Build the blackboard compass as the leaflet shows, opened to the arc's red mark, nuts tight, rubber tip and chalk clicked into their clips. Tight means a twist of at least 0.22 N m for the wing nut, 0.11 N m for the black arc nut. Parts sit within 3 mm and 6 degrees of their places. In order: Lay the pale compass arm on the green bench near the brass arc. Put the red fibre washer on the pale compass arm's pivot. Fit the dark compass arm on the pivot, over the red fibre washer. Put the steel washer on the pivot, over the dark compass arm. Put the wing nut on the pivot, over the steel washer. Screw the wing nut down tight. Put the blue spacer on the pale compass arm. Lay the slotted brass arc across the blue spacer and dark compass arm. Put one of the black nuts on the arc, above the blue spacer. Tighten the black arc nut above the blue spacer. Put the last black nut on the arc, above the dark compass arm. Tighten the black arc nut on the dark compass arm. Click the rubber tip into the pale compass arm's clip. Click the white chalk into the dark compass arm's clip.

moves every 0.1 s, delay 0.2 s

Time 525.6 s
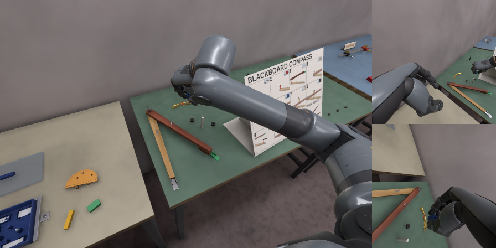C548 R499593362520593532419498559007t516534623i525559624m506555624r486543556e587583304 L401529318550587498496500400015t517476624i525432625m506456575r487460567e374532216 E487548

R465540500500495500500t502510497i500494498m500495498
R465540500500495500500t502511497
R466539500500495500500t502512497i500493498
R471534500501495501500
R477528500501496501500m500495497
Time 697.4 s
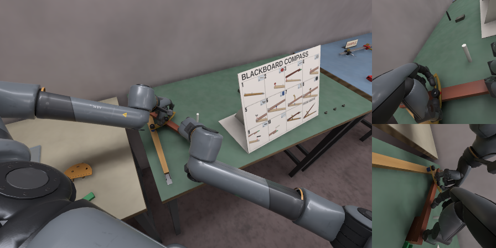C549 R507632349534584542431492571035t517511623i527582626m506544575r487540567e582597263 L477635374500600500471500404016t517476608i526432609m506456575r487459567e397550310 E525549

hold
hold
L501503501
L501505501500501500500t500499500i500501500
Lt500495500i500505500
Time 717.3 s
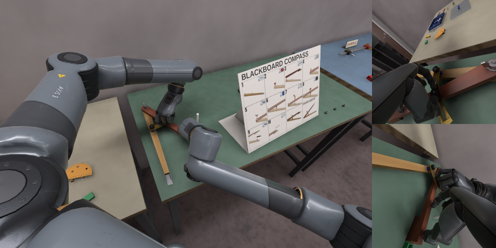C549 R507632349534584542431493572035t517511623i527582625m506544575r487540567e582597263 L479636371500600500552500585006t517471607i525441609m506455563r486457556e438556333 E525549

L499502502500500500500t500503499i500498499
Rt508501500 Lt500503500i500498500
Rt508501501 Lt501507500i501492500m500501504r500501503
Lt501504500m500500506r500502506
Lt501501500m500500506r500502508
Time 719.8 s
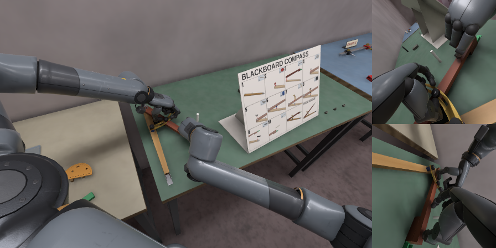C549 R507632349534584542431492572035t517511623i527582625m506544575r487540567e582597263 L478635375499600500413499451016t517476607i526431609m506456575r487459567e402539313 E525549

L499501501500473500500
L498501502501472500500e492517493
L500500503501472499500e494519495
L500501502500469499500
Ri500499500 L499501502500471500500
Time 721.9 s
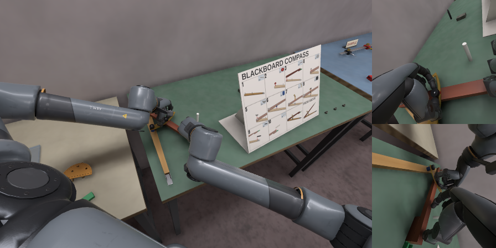C549 R507631348534584542431493572035t517511624i527582625m506544575r487540567e582597263 L477636374500600500471500404010t517475608i525441610m506456575r487459567e397551309 E525549

Rt508500500 Lt503480492i499517488
Lt503481492i499518488m500500497r500500497
Lt503480491i498520487m500500497r500500497
Lm500500497r500500497
L500502502499502500500m500500497r500500497
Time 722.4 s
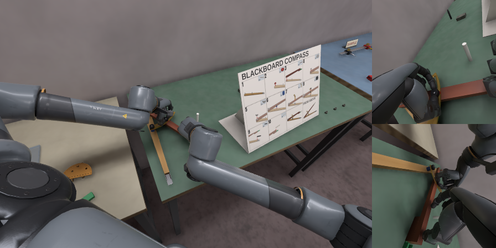C549 R507631349534584542431492572035t517511624i527582625m506544575r487540567e582597263 L477635374500600500471500404005t517470607i525442609m506456571r487459562e397551309 E525549

L500502502499508500500t504480490m500500497r500500497
L500502502500516500500
L501502502500527500500i498521485m500500497r500499498
L502503502499534501500
L502503502499533501500
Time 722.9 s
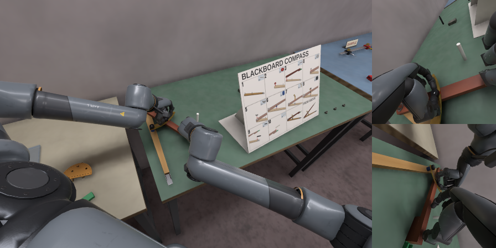C549 R507631349534584542431492572035t517511623i527582625m506544575r487540567e582597263 L478635374500600500449500414005t516470607i525442609m506456566r487459558e397548308 E525549

L501503501499529500500m500499498r500499499
L501503501499527500500e508489508
L501503501500526501500
L501503501500525501500
L501503501499526501500
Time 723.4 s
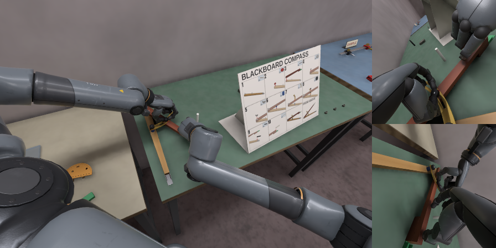C549 R507632349534584542431492572035t517511623i527582625m506544575r487540567e582597263 L478636374500600500412500453005t516470607i525442609m506455564r486458557e400544312 E525549

L501503501499531501500e508518510
L501503500500537500500
L501502500499540500500
L502502500499540501500
L501502499500540501500
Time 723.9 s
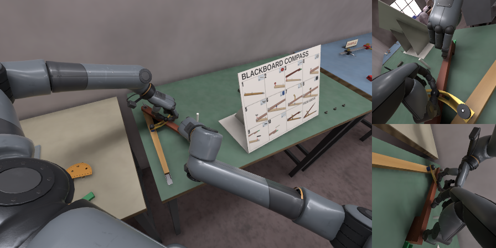C549 R507631349534584542431492572035t517511623i527582625m506544575r487540567e582597263 L479635374500600500401500511005t516470607i525442609m506455563r486458557e405551317 E525549

Rt507500500 L501502499500540500500e526514518
L500502499500539501500
Ri500499500 L500503499500538501500
L500502500500532501500
L500502500500523501500
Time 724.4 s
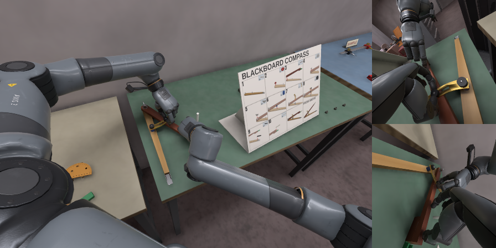C549 R507631348534584542430492571035t517511623i527582625m506544575r487540567e582597263 L479635373500600501429500570005t515470607i525442609m506455563r486458557e416557324 E525549

L500502501500513501500
Rt508501501 L500502501t506480490
hold
hold
L500502501500505500500e504497502
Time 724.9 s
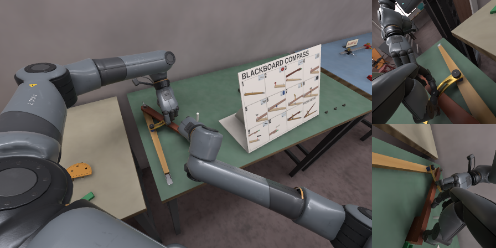C549 R507631348534584542431492572035t517511623i527582625m506544575r487540567e582597263 L480635372500600500452500588005t516470608i525442609m506455563r486458557e424560328 E525549

L500502501500510500500
L500503501500513500500
L500503500500512500500
L499502501500507501500
hold
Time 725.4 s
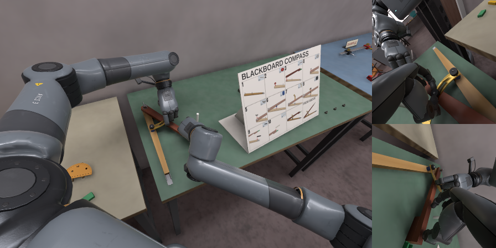C549 R507631349534584542431493572035t517511624i527582625m506544575r487540567e582597263 L480635372500600500466500594005t516470608i525442609m506455563r486458557e426560329 E525549

hold
L499503501501506500500
L499503501501511500500
L499503501500513500500
L499503501500512500500
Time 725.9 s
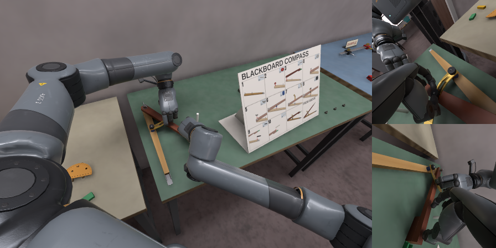C549 R507631349534584542431493572035t517511624i527582625m506544575r487540567e582597263 L479635372500600501477499597005t516470608i525442609m506455563r486458557e429560330 E525549

L499503501500507500500
hold
hold
Ri500498501 L499503501500505500500
L499503501500510500500
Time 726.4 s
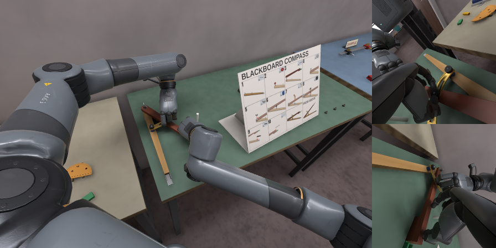C549 R507631349534584542431493572035t517511624i527582625m506544575r487540567e582597263 L479635372500600501488499599005t516470608i525442609m506455563r486458557e430561331 E525549

L499503501500516500500
L499503500500520500500
Rt507500500 L499503501500517500500e505497501
L499503501500512501500
Ri500499499 L499503501500507501500
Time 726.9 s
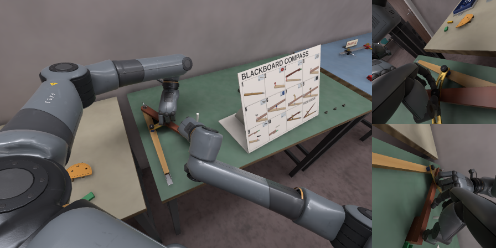C549 R507631349534584542430492571035t517511624i527582626m506544575r487540567e582597263 L479635371500600500515500599005t517471608i525442609m506455563r486458557e434561332 E525549

hold
hold
Ri500498500
L499503501500501500500
L499503501500505500500
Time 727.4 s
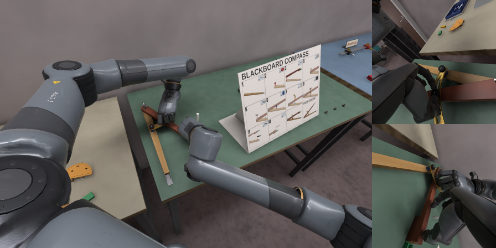C549 R507631349534584542431492572035t517511623i527582625m506544575r487540567e582597263 L479635371500600500521500598005t517471608i525442609m506455563r486458557e435561332 E525549

L499503501500510500500
L499503501500512500500
L498503501500512500500
L499503501500508500500
hold
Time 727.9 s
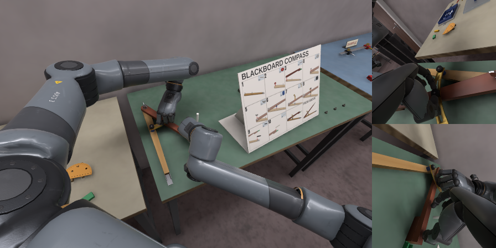C549 R507631349534584542431492572035t517511623i527582625m506544575r487540567e582597263 L479635371500600500537500593005t517471608i525442609m506455563r486458557e435561332 E525549

hold
L499503501501504500500
L498503501501508500500
L498503501500510500500
L498503501500510500500
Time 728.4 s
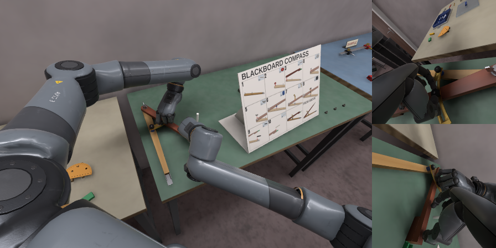C549 R507631349534584542431492572035t517511623i527582625m506544575r487540567e582597263 L479635371500600501545499589005t517471608i525442609m506455563r486458557e435561332 E525549

Rt508501501 L499503501500506500500
hold
Ri500497501 L499503502
hold
Lt504484492i499516489
Lt501494498i499506497
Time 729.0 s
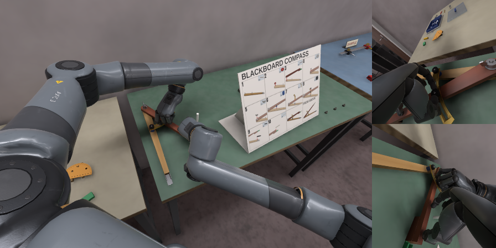C549 R507631349534584542431493572035t517511624i527582625m506544575r487540567e582597263 L479635371500600501553499585005t517471608i525442609m506455563r486458557e436561332 E525549

Ri500498500 Lt500501500i500499500
Lt500502500
Ri500498499 Lt500502500i500498500
Rt507500500 Lt500502500i500498500
Lt500505500i501493500m500500502r500501501
Lt500507500i501489500m500501506r500501505
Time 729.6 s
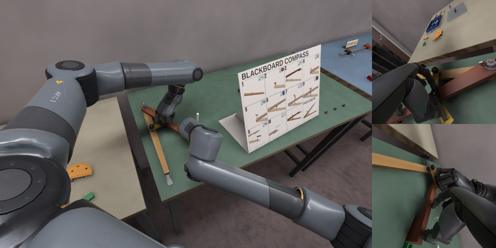C549 R507631349534584542431492572035t517511624i527582625m506544575r487540567e582597263 L478636371500600501553499585009t517474608i525440609m506455563r486458557e436561332 E525549

Lt501507500i501489499m500500506r500502506
Lt501502500m500500506r500501506
L501501501500498500500t500497500m500500506r500501505
L501499502500486500500t500495500i500502501
L501498502499472499500i500503501r500500502e495498499
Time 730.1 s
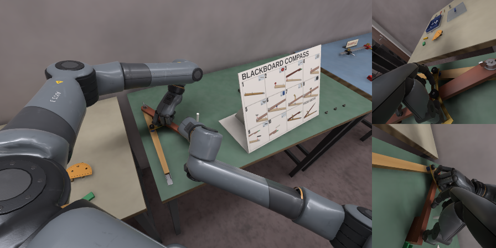C549 R507631349534584542431492572035t517511623i527581625m506544575r487540567e582597263 L478636371500600501552499586021t518480608i526428608m506456572r487460564e435561332 E525549

Ri500499501 L501499503499459499500m500500501
L502500504500450500500
L502501504500445500500i500501500e475497492
Rt507501501i500499500 L502501504500444499500e467493488
L501501504499445499500e463491484
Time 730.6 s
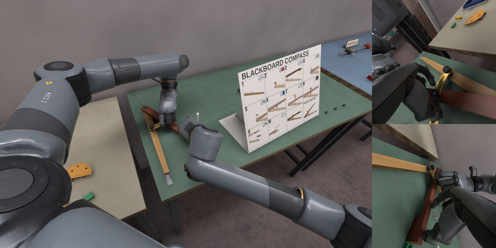C549 R507631348534584542430492571035t517511623i527581625m506544575r487540567e582597263 L479635372499600501477498597016t518476608i526431609m506456575r487460566e428560330 E525549

L500501504499445499500e461488481
Ri500499500 L500500504500445499500e461483478
L499501503500445499500
L499501503500446499500
L498502503500449500500e476474478
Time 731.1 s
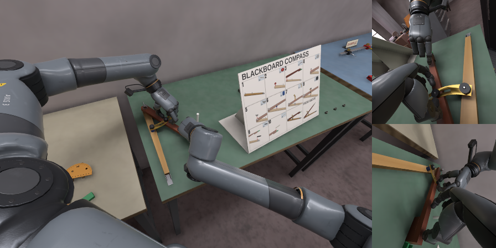C549 R507632348534584542431492572035t517511624i527581625m506544575r487540567e582597263 L479635374498600500405498530015t518476608i526431609m506456575r487460566e409553320 E525549

L499502502500458500500
L500501501501467499500
Ri500500499 L500501501501472499500
L500501501500474499500
L500502501500474499500
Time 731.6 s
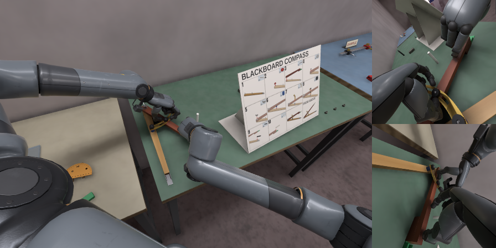C549 R507631349534584542431493572035t517511624i527582625m506544575r487540567e582597263 L478635374499600500410499457015t518476608i526431609m506456575r487460566e400543312 E525549

Rt508500500i500500501 L500502500500472500500e491514491
L500501501500470500500e490519491
L499501502501469500500e492522493
L499500503501468499500
L499501502500469499500
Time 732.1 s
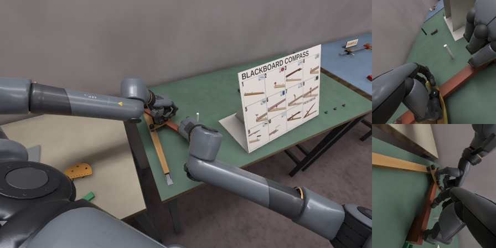C549 R507631349534584542431492572035t517511624i527582625m506544575r487540567e582597263 L478635374499600499439498421015t518476608i526431609m506456575r487460566e396548308 E525549

Rt507499500 L499500502500479500500
L500502501500492500500
hold
hold
L500502502
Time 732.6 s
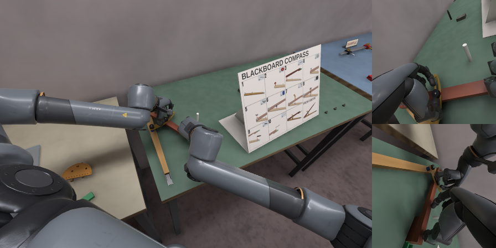C549 R507631349534584542430492571035t517511623i527582625m506544575r487540567e582597263 L477635374500600499471500404015t518476608i526431609m506456575r487460566e396554308 E525549

L500503502
hold
L500503501t500498500i500503500
Rt508500501 Lt500496500i500505500
Li500505500
Lt500497500i500505500
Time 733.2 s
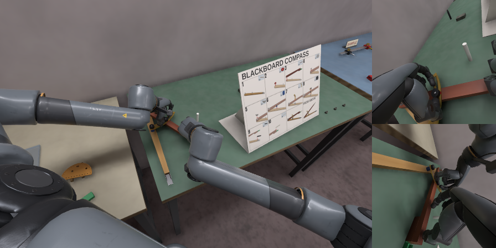C549 R507631349534584542430492571035t517511623i527582625m506544575r487540567e582597263 L477635374500600499471500404015t518475608i526432609m506456575r487460566e396554308 E525549

Lt500498500i500505500
Lt500503500i500505500
Ri500500499 Li500505500
Lt500497498i500504498
Lt501488496i499510494m500500497r500500498
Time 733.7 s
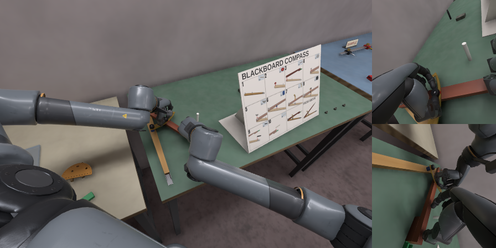C549 R507631349534584542431492572035t517511624i527582625m506544575r487540567e582597263 L477635374500600500471500404008t518473608i525440610m506456575r487460566e396554308 E525549

Lt502481492i499514489r500500497
Lt501487495i499511493m500500497
Ri500500501 Lt501492497i499508495m500500497r500500497
Lt502492497m500500497r500500497
Lm500500497
